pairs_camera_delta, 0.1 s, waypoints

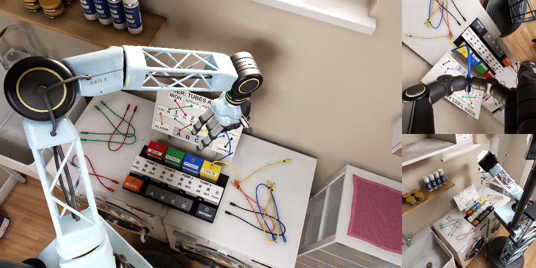R 79 -15 1023, -11 50 86, -91 29 -28, 3, tips 0 -15 159, 30 102 174, 0 11 161, -30 95 176. Base. Camera 1401, 5 -48 -88

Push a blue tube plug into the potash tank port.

position x=-3 y=-47 z=-83 rotation rx=+2.5 ry=-6.3 rz=-16.5 grip=-3 thumb thumb_x=+0 thumb_y=+16 thumb_z=-11 index index_x=+0 index_y=+6 index_z=-4 middle middle_x=+0 middle_y=-25 middle_z=-18 ring ring_x=+0 ring_y=+0 ring_z=+0 | base forward=+0 left=+0 turn_left=+0.0
